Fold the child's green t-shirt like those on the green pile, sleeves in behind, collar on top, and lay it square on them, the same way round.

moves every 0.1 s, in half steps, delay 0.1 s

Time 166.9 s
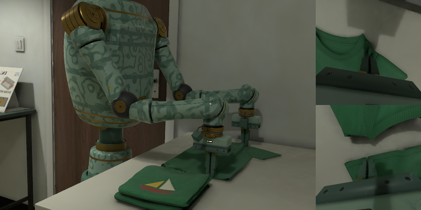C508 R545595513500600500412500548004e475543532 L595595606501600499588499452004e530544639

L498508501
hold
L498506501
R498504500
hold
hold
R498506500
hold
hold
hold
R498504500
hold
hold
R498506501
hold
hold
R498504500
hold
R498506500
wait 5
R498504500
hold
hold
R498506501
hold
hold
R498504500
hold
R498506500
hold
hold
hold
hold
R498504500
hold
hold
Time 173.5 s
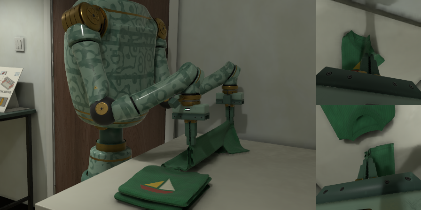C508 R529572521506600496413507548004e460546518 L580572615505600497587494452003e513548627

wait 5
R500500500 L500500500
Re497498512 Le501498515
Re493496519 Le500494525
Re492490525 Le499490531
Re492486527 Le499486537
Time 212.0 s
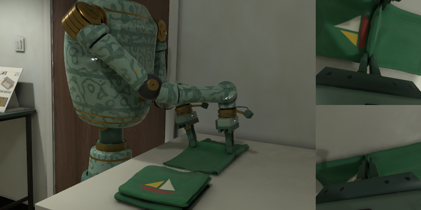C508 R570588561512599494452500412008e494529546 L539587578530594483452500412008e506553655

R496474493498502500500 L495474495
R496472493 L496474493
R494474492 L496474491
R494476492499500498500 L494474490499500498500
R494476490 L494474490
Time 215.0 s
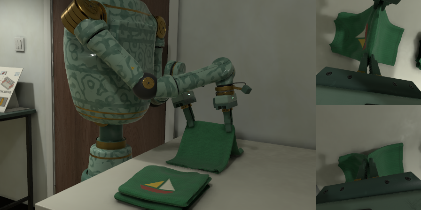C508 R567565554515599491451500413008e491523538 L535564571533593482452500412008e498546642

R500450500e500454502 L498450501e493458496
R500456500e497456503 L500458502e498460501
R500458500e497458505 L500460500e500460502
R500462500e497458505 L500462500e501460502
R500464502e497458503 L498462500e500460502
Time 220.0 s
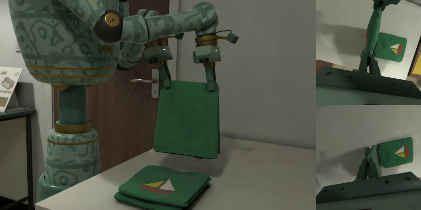C508 R542527513515599493459500409008e467482495 L510526527534593485459501409008e467507596

hold
hold
hold
hold
hold
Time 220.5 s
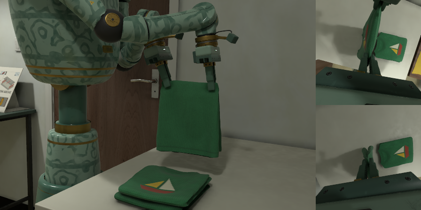C508 R543527514515599493459500409008e467482495 L510526528534593485459500409008e467507596

hold
hold
hold
R498502500 L498502500
R500514500e500516500 L500514500e500514500
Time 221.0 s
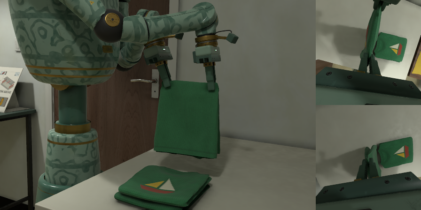C508 R543527514515599493459500409008e467482495 L510526528534593485459500409008e467507596

R500530500e502532499 L500528502e500532498
R500538500e503542497 L500536500e499542498
R500530500e503536497 L500532500e499536498
R500516500e500522498 L500518500e499522498
hold
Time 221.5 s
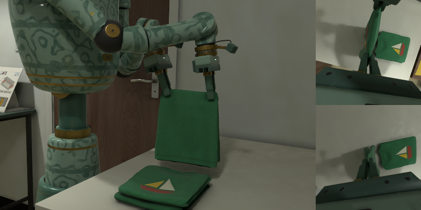C508 R543535514515599493459500409008e467491494 L510534528534593485459500409008e467516596

hold
hold
hold
hold
hold
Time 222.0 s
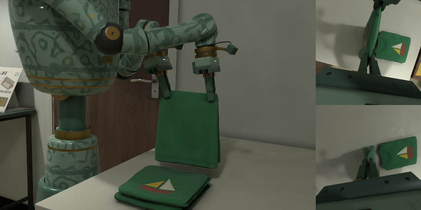C508 R543535514515599493459500409008e467491495 L510534528534593485459500409008e467516596

hold
hold
hold
hold
hold
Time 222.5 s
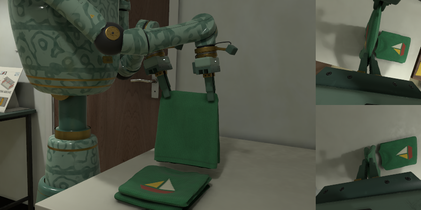C508 R543535514515599493459500409008e467491495 L510534528534593485459500409008e467516596

hold
hold
hold
hold
hold
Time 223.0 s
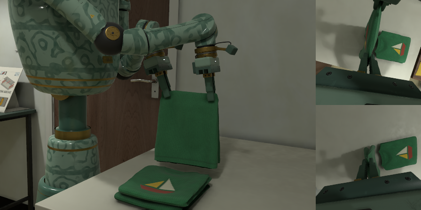C508 R543535514515599493459500409008e467491495 L510534528534593485459500409008e467516596

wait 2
B500498500
B500496500
B500494500
B500492500
B500490501
B500489501
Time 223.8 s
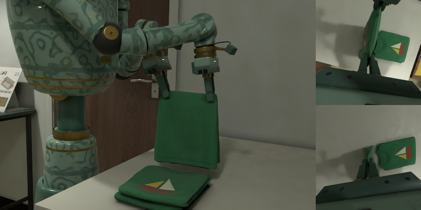C508 R542535511515599493459500409008e465491491 L509534525534593485459500409008e465516593

B500487500
B500486500
B500485501
B500485501
B500485500
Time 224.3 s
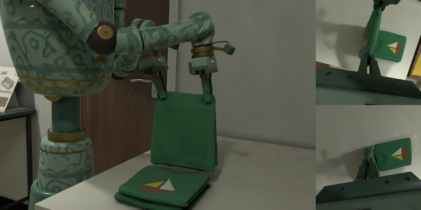C508 R539535504515599493459500409008e462491484 L506534518534593485460500409008e462516586

B500485500
B500485501
B500486501
B500487500
B500489500
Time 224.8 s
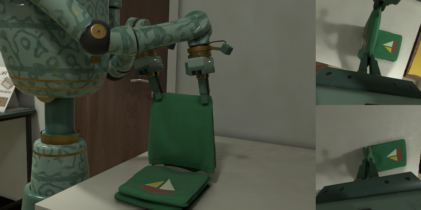C508 R535535497515599493459500409008e459491477 L502534511534593485460500408008e459516578

B500491501
B500492501
B500494500
B500496500
hold
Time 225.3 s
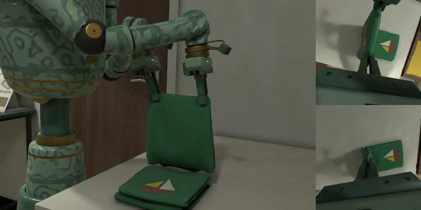C508 R534535493515599493460500409008e458491473 L501534507534593485460500408008e457516575

hold
hold
hold
hold
hold
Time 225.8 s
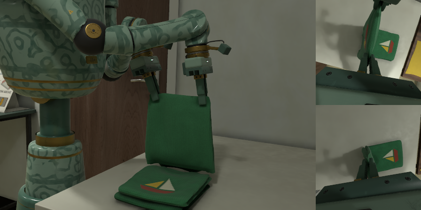C508 R534535493515599493460500409008e458491473 L501534507534593485460500408008e457516575

hold
hold
hold
hold
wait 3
R503500505 L503500505 B500497500
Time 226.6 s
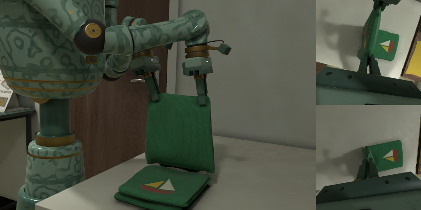C508 R534535493515599493460500409008e458491473 L501534507534593485460500408008e457516575

R506500510 L506500510 B499493501
R507498512 L507498512 B498491502
R509498514 L509498514 B498489502
R511498515 L510498519500502500500 B498489502
R509498513500502500500 L511500515 B498490502
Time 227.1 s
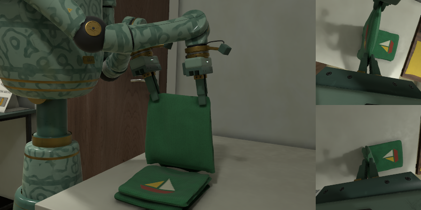C508 R534535493515599493460500408008e458488473 L501534507534593485460500408008e455516574

R506498510 L508500510 B499493501
R502498507 B500496501
hold
hold
hold
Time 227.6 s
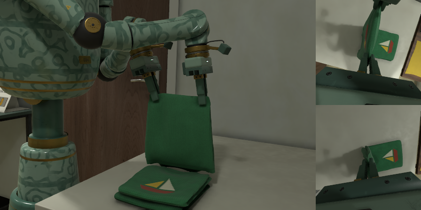C508 R534535493515599493460500409008e457487473 L501534507534593485460500408008e454516573

hold
hold
hold
hold
R500498500
R500496500e503506497 L500498500e496508493
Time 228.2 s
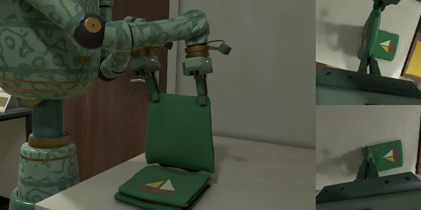C508 R534535493515599493460500409008e457487473 L501534507534593485460500408008e454516573

Re504516493 Le492518484
Re506522491 L498498500e487526476
R500498500e507524489 Le486528472
R500500500e506520491 Le488524474
Re506514493 L500500500e490518481
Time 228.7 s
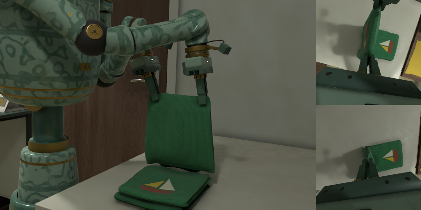C508 R534535493515599493460500409008e459492471 L501534507534593485460500408008e451522568

R498500501
hold
hold
hold
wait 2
R500498500
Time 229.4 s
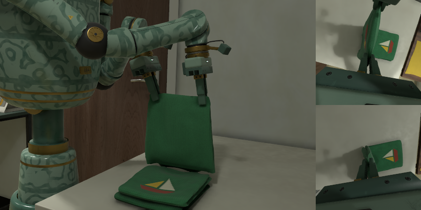C508 R534535493515599493460500409008e459493471 L501534507534593485460500408008e451523566

R499500498 L499502498
R496506491 L496506493
R493512486500500498500 L491510487
R490514483502500499500 L490512483502500499500
R488516481 L490516481
R489518479502498499500 L489518479500500498500
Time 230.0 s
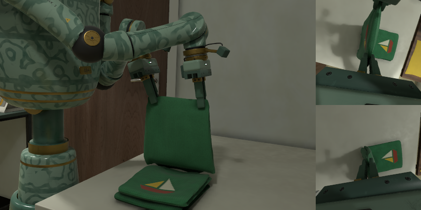C508 R532538490516599494460501409008e457497468 L499537504535593486460501408008e452523566

R491520479 L489518477500500498500
R489522477500500498500 L489520477
R490522475500500498500 L488522474500500498500
R488522474502500499500e477524494 L487522476
R489524477e475524500 L487522476502500499500e512498495
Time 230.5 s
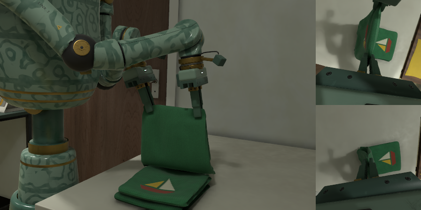C508 R529544483517598496460503408008e451503465 L496543497536592487460503408008e454523565

R489524479500500498500 L489522477
R491522477500500498500 L491522479500500498500
R491524477 L489524479
R490522481 L491522479
R492520484500500498500 L492520482500500500500
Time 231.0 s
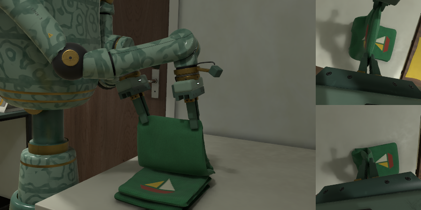C508 R526551477518598497460504408008e446507463 L493550491537592488460505408008e456522563

R493518486e484512506 L493518486
R493516486e487510511 L495514488500500498500
R496510491e492506508 L496510491
R499504496 L497504495
R500500500
